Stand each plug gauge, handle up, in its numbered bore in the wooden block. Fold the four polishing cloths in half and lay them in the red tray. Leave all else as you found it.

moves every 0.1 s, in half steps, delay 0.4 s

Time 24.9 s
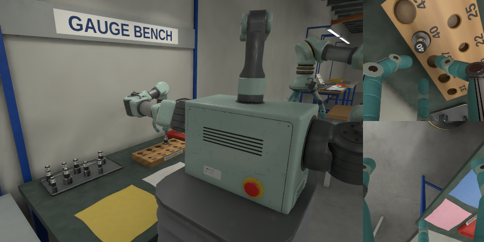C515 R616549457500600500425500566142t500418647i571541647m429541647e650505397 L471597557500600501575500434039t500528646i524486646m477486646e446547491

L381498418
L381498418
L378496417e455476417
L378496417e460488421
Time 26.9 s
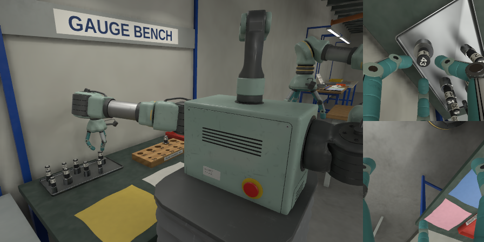C515 R616549457500600500425500566142t500418647i571541647m429541647e650505397 L394605507500600500575500434039t500528646i524486646m477486646e414537439

L505526497
L505536497e499528506
L503534498e500524507
L501530497e500524507
L499518496
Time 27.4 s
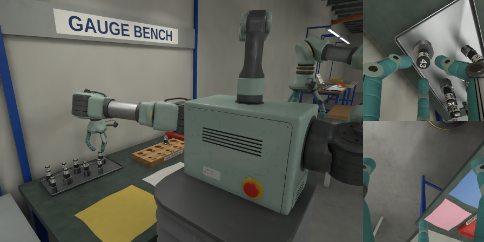C515 R616549457500600500425500566142t500418647i571541647m429541647e650505397 L394606506500600500575500434039t500528646i524486646m477486646e414537439

hold
hold
hold
hold
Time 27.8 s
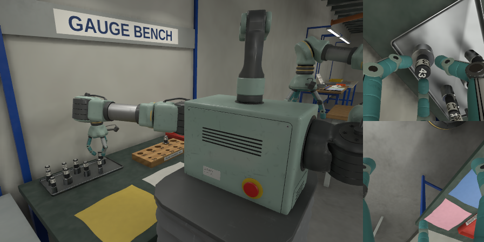C515 R616549457500600500425500566142t500418647i571541647m429541647e650505397 L395612506500600500575500434039t500528646i524486646m477486646e414541439

Lt500496500i497502500m504502500
hold
Lt500496500m504502500
Lt500496500i497502500m504502500
Lt500496500i497502500m504502500
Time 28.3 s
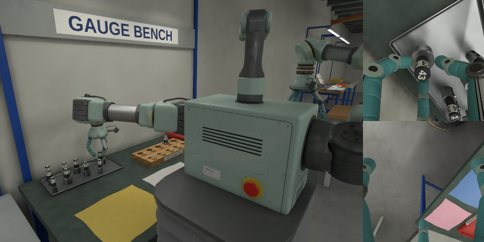C515 R616549457500600500425500566142t500418647i571541647m429541647e651505397 L395613506500600500575500434038t500528646i524486646m477487646e414542439

Lt500496500i497502500m504503500
Lt500496500i497502500m504503500
Lt500496500i497502500m504503500
Lt500496500i496502500m500500499
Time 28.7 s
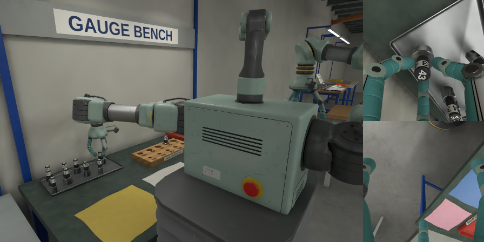C515 R616549457500600500425500566142t500418647i571541647m429541647e651505398 L395613506500600500575500434028t500522646i520488646m482489647e414542439

Lt500499500i499500500m502501499
Lt500494497i491505496m510506495
Lt500489494i485509492m517510491
Lt500489494
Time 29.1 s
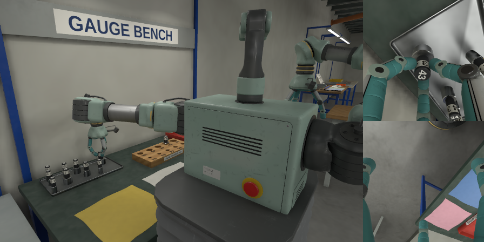C515 R616549457500600500425500566142t500418647i571541647m429541647e651505398 L395613506500600500575500434021t500517647i517490647m484491647e414542439

Li485508492
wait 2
L501488497
L501476497
L501454497
L501432497t500488494i484509490m517509490
L502408496t500486493i482510489m519511488
L503396498t500485492i480511487m521512487
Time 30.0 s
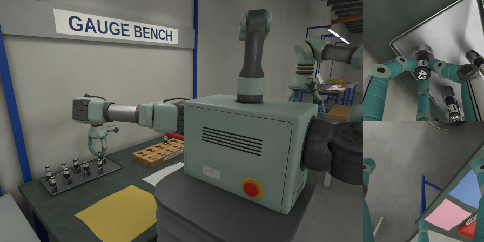C515 R616549457500600500425500566142t500418647i571541647m429541647e651505397 L395613506500600500575500434018t500516646i516491646m486492646e414542439

L512392504i480511488e508452509
L524402515m521511487
L554428534
L581458554
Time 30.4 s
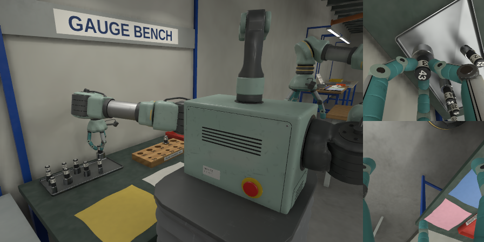C515 R616549457500600500425500566142t500418647i571541647m429541647e651505397 L395603506500600500575500434018t500516646i516491646m486492646e414537439

L603482569e520488563
L613492577e523498576
L615494577e526504576
L615494577e532504585
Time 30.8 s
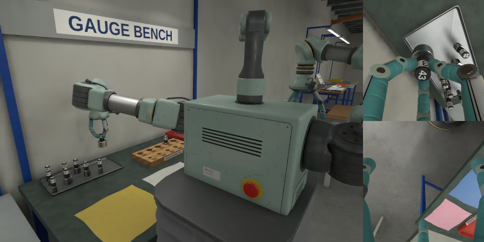C515 R616549457500600500425500566142t500418647i571541647m429541647e650505397 L399589510500600500575500434018t500516646i516491646m486492646e415529440

L614494576e534514585
L614494576
L614494576
L615496577
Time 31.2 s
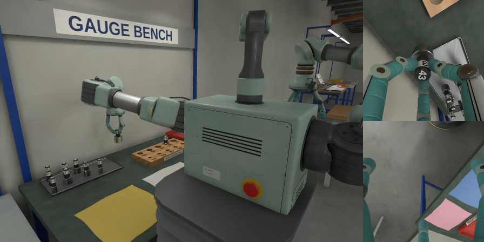C515 R616549458500600500425500566142t500418647i571541647m429541647e650505397 L417588523500600500575500434018t500516646i516491646m486492646e419527450

L615496577
L614496576
L614494576
L614494576
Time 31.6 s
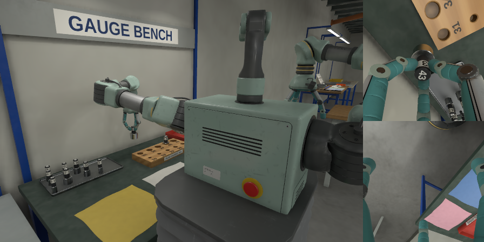C515 R616549457500600500425500566142t500418647i571541647m429541647e651505397 L435588535500600500575500434018t500516646i516491646m486492646e425529463

L614494576
L614494576e623570603
L614494576e632544595
L613494574e638524586
